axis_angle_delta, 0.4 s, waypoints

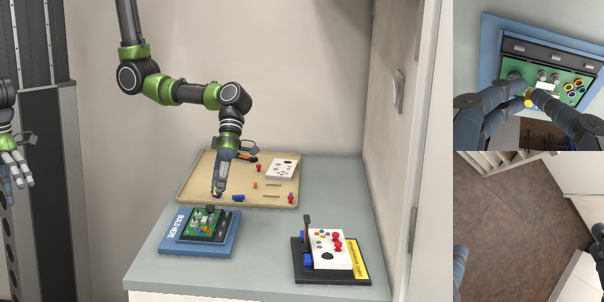R 310 -221 1003, 58 0 -82, 82 0 58, 126, tips 0 -75 146, 12 74 147, -12 74 147. L 491 244 951, -10 -17 -98, 79 -62 3, 3, tips 0 11 145, 12 -9 147, -12 -9 147. Base. Camera 1600 -653 1534, -73 61 -32, 64 77 0

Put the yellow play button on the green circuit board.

right position: 0.1 0.0 0.0; index: 0.0 0.0 0.0; middle: 0.0 0.0 0.0
left position: 4.1 -6.8 -4.7; rotation: -0.31 0.07 -0.95 10.7; gripper: 0.0; thumb: 0.0 -0.4 -0.2; index: 0.0 0.0 0.0; middle: 0.0 0.8 -0.3
